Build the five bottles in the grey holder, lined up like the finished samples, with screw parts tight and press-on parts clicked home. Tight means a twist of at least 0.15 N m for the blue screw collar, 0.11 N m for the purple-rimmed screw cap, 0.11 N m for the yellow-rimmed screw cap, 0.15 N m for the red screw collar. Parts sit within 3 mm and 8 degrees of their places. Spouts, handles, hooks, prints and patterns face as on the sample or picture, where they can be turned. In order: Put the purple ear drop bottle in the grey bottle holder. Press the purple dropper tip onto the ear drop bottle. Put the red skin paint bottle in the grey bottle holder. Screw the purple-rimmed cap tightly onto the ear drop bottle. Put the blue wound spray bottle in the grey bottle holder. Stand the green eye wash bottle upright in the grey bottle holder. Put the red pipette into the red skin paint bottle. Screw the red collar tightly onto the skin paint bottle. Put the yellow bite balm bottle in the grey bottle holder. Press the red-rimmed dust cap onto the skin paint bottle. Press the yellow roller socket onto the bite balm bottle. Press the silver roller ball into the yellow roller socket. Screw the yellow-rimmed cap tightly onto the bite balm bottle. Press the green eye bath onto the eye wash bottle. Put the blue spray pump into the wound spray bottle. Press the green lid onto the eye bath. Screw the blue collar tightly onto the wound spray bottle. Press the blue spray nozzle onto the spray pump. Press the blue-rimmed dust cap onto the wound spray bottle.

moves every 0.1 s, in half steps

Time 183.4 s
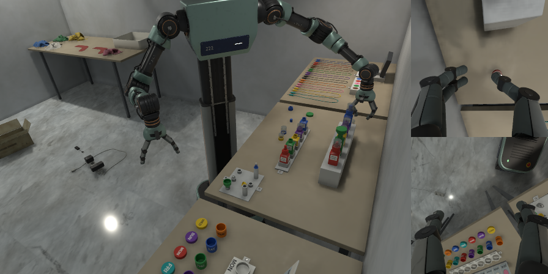C534 R440670478500600500590500544126t500425646i512574647m488574647e410627551 L693701575506600495425508566042t500530645i512471646m488471646e639598622

L483542573
L484532558
L487522541
L491512525
L496504510
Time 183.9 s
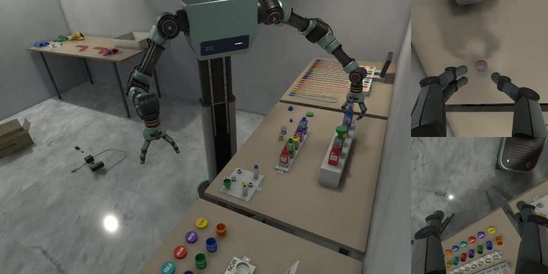C534 R440670478500600500590500544126t500425646i512574647m488574647e410627551 L689709589506600495425508566042t500530645i512471646m488471646e637599627

L497500503
L499498501
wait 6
L497496500
hold
L497498503
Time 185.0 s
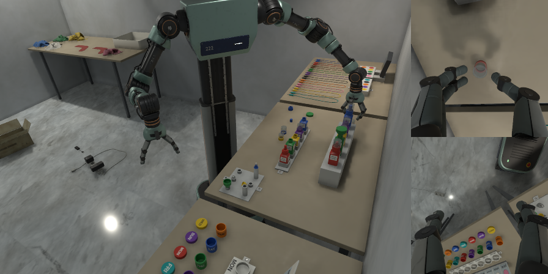C534 R440670478500600500590500544126t500425646i512574647m488574647e410627551 L689709589506600495425508566042t500530645i512471646m488471646e637599628

hold
hold
L500506503
L500514506499500501500
L500526506
L499532504t500497500i500504500m500504500
